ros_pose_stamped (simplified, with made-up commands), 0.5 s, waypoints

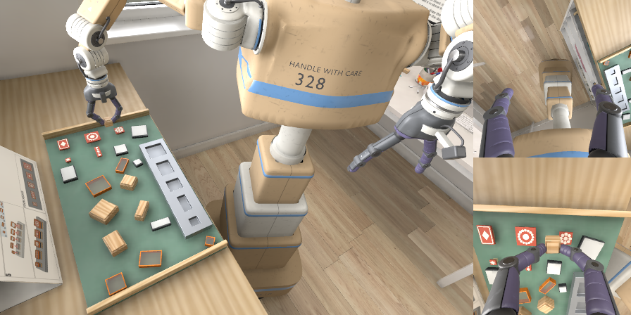R -98 -626 78, 0 0 -100, -44 90 0, 18, tips 0 -16 146, 0 18 146. L 345 36 386, 0 0 -100, 0 -100 0, 126, tips 0 75 146, 0 -74 147. Base. Camera 670 -359 767, -66 17 -74, 10 98 15
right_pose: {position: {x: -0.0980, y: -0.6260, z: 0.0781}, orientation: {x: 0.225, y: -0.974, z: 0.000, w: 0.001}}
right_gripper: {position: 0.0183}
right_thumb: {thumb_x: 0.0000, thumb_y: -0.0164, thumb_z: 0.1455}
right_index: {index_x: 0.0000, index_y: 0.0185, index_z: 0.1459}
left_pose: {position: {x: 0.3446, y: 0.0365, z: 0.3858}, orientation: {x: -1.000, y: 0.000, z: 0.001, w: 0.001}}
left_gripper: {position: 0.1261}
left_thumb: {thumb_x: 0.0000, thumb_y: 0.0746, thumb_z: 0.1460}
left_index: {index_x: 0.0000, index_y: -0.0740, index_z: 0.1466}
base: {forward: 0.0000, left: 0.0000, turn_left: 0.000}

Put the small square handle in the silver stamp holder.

right_pose: {position: {x: 0.0603, y: -0.4955, z: 0.0694}, orientation: {x: 0.225, y: -0.974, z: -0.001, w: -0.001}}
right_gripper: {position: 0.0037}
right_thumb: {thumb_x: 0.0000, thumb_y: 0.0078, thumb_z: 0.1337}
right_index: {index_x: 0.0000, index_y: -0.0173, index_z: 0.1262}
left_pose: {position: {x: 0.3452, y: 0.0364, z: 0.3857}, orientation: {x: -1.000, y: 0.000, z: 0.001, w: 0.001}}
